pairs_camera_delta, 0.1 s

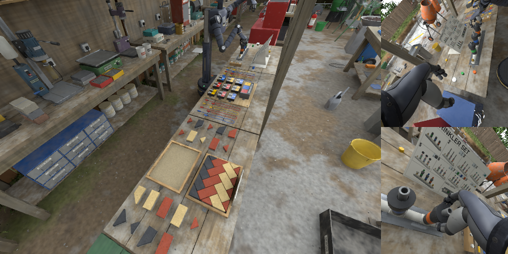R 698 -1095 2110, 6 70 72, 81 39 -44, 47, tips 15 15 124, 23 78 126, 6 77 125, -11 43 56, -22 42 51. L 888 -1686 2305, 4 69 72, -32 -67 67, 60, tips 15 -9 124, 24 -85 125, 6 -84 125, -10 -40 66, -21 -39 59. Base. Camera 959, -5 -69 -72

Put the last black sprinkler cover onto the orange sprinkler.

R: position x=+0 y=+0 z=+0 rotation rx=-0.1 ry=+0.0 rz=+0.0 grip=-13 thumb thumb_x=+0 thumb_y=+2 thumb_z=+0 index index_x=+0 index_y=-1 index_z=+0 middle middle_x=+0 middle_y=-1 middle_z=+0 ring ring_x=+0 ring_y=+0 ring_z=+0 little little_x=+1 little_y=-1 little_z=+1 | L: position x=-6 y=+18 z=-16 rotation rx=-0.1 ry=-1.2 rz=-1.3 grip=+4 thumb thumb_x=+0 thumb_y=+2 thumb_z=+0 index index_x=+0 index_y=-2 index_z=+0 middle middle_x=+0 middle_y=-3 middle_z=+0 ring ring_x=+0 ring_y=+0 ring_z=+0 little little_x=+1 little_y=+0 little_z=+0 | base forward=+0 left=+0 turn_left=+0.0
